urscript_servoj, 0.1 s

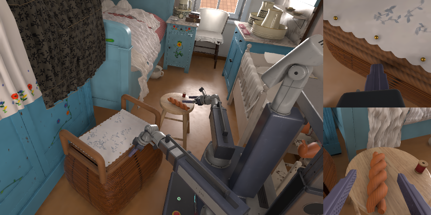R joints 85 2 7 59 -59 107, 273 -683 553, 78 -44 -45, -49 -87 0, 74. L joints -41 44 51 -22 -72 53, 535 -135 450, 46 7 -88, 16 -99 0, 0. Torso joints 171. Camera 273 638 1404, 11 -80 -59, -97 -21 9
servoj([1.4762, 0.002, 0.007, 1.0213, -1.0316, 1.8752]) # right
rq_move(19) # right
servoj([-0.7091, 0.044, 0.051, -0.3830, -1.2623, 0.9262]) # left
rq_move(255) # left
set_torso([0.171])

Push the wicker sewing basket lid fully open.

servoj([1.4756, 0.002, 0.007, 1.0191, -1.0315, 1.8766]) # right
servoj([-0.7039, 0.047, 0.055, -0.3774, -1.2668, 0.9242]) # left
rq_move(254) # left
